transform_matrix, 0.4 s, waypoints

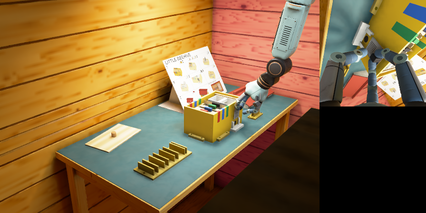R 482 -136 104, 54 -18 -82, 79 -25 57, 17, tips 0 -21 146, 12 6 147, -13 6 147. Base. Camera 265 1187 663, 38 -84 -39, -92 -40 -3
matrix: 0.306 0.786 0.538 0.482 0.952 -0.247 -0.181 -0.136 -0.010 0.567 -0.823 0.104; gripper: 0.017; thumb: 0.000 -0.021 0.146; index: 0.012 0.006 0.147; middle: -0.013 0.006 0.147
base: 0.000 0.000 0.000

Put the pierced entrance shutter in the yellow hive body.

matrix: 0.306 0.793 0.526 0.486 0.952 -0.248 -0.181 -0.137 -0.013 0.556 -0.831 0.089; gripper: 0.002; index: 0.004 0.005 0.143; middle: -0.005 0.004 0.144
